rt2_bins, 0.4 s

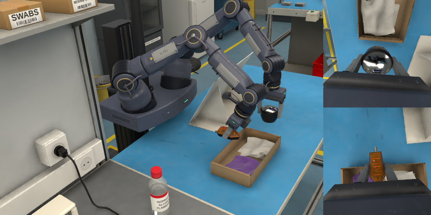R 479 -65 116, -45 -2 -89, -4 100 0, 39. L 563 142 136, -1 0 -100, -100 -3 1, 77. Base. Camera 1049 -1115 880, -58 67 -47, 78 62 -8

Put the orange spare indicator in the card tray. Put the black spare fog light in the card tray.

0 162 104 129 128 128 128 177 124 81 128 128 128 128 90 128 128 128
